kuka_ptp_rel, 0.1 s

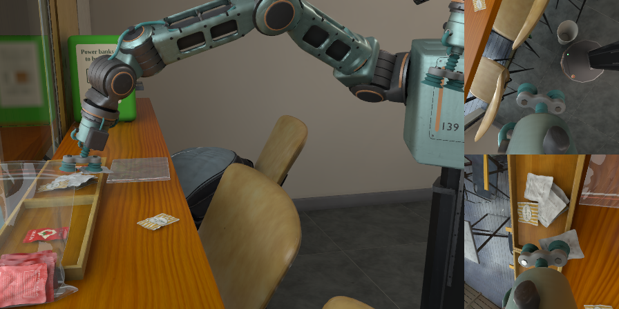R joints 121 16 -43 63 -26 -34 -74, 636 -633 54, 25 -31 -92, -84 41 -36, 0. L joints 144 9 69 100 49 -46 73, 445 -36 229, 6 -24 -97, -85 50 -18, 40. Torso joints 708. Camera 1205 81 309, -81 -52 -25, -54 84 0

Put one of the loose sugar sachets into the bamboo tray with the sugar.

R: PTP_REL {A1 -1.49, A2 1.75, A3 2.00, A4 -4.56, A5 1.31, A6 -4.29, A7 3.29}
L: PTP_REL {A1 -0.01, A2 -0.05, A3 0.00, A4 -0.05, A5 0.00, A6 -0.01, A7 0.00}
